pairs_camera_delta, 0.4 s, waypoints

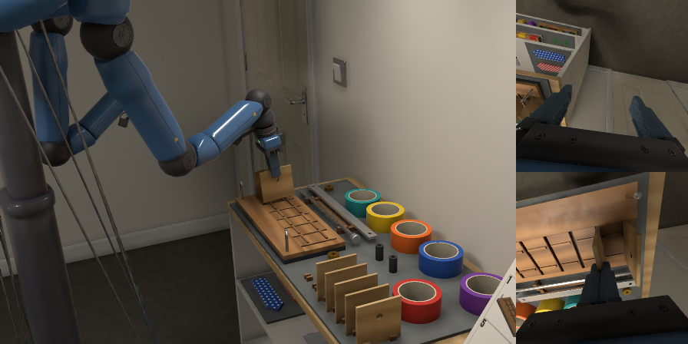R 50 -1 1846, 22 89 41, -33 -33 88, 5. L -300 -93 2020, 38 81 44, -34 -33 88, 94. Base. Camera 814, -7 -93 -37

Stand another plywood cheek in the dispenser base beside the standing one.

R: position x=-1 y=+9 z=+3 grip=-5 | L: position x=+0 y=+0 z=+0
